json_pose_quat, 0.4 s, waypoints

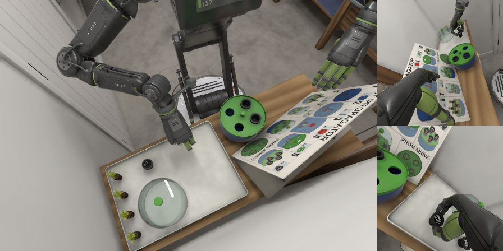R 400 -224 90, 0 1 -100, 98 21 0, 33, tips 15 22 124, 24 69 126, 7 71 125, -10 41 60, -21 40 54. L 363 248 218, 1 1 -100, -60 80 0, 96, tips 15 12 123, 21 -106 124, 4 -106 125, -13 -107 122, -28 -104 102. Base. Camera 654 -213 811, -38 2 -93, 27 96 -9
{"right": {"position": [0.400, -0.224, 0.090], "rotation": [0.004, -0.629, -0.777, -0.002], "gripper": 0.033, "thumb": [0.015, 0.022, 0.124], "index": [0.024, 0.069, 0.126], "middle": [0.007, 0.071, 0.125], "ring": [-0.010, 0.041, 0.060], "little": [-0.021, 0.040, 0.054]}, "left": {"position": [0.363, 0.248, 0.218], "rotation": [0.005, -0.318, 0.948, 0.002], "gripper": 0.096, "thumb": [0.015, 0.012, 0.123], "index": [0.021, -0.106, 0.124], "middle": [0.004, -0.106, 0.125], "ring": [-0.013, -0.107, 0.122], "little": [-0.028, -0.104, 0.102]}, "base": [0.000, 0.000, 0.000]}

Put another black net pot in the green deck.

{"right": {"position": [0.361, -0.078, 0.155], "rotation": [0.004, -0.626, -0.780, -0.001], "gripper": 0.018, "thumb": [0.015, 0.029, 0.123], "index": [0.024, 0.065, 0.125], "middle": [0.007, 0.068, 0.124], "ring": [-0.010, 0.041, 0.059]}, "left": {"rotation": [0.005, -0.318, 0.948, 0.001]}}
